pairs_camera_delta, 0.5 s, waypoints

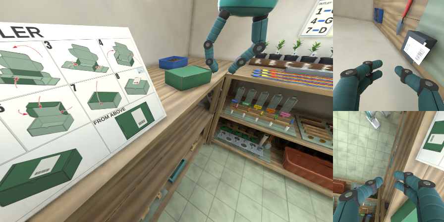R 133 -105 261, -4 78 63, -94 -23 24, 22, tips 0 -20 145, 12 18 147, -12 19 147. L -532 -191 271, 26 -15 95, -11 98 18, 24, tips 0 21 146, 12 -20 147, -12 -20 146. Base. Head -21 34. Camera 250, 0 -83 -56

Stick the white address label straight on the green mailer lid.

R: position x=+0 y=+0 z=+0 grip=+1 thumb thumb_x=+0 thumb_y=+0 thumb_z=+0 index index_x=+0 index_y=+0 index_z=+0 middle middle_x=+0 middle_y=+0 middle_z=+0 | L: position x=+0 y=+82 z=+64 rotation rx=+0.0 ry=+0.3 rz=+0.2 grip=-1 thumb thumb_x=+0 thumb_y=+0 thumb_z=+0 index index_x=+0 index_y=+0 index_z=+0 middle middle_x=+0 middle_y=+0 middle_z=+0 | base forward=+0 left=+0 turn_left=+0.0
